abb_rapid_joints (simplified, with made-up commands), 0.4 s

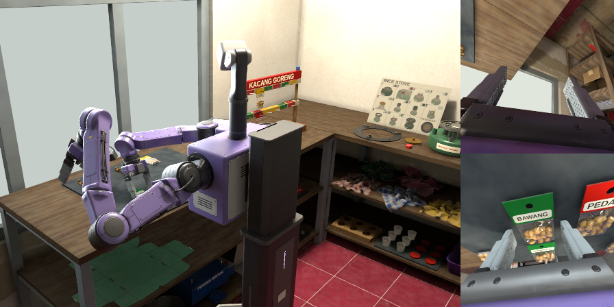R joints 86 -9 87 47 67 123 16, 469 95 792, -42 0 -91, -1 -100 0, 74. L joints 155 106 72 132 -33 -150 104, 356 445 1031, 47 17 -87, -34 94 0, 94. Torso joints 613. Base. Camera -858 1111 1621, 60 -71 -37, -76 -65 1
T_ROB_R: MoveAbsJ [86.1,-9.4,87.0,47.4,67.3,122.9,15.9], v10, fine, tool0;
T_ROB_R: g_MoveTo 73.5;
T_ROB_L: MoveAbsJ [154.6,106.5,72.1,132.4,-33.4,-149.9,104.0], v10, fine, tool0;
T_ROB_L: g_MoveTo 94.0;
Set_torso [613.0];
Set_base [0.0,0.0,0.0];

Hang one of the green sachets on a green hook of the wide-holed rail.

T_ROB_R: MoveAbsJ [85.6,-9.7,86.8,46.9,67.2,122.4,15.8], v20, fine, tool0;
T_ROB_R: g_MoveTo 48.5;
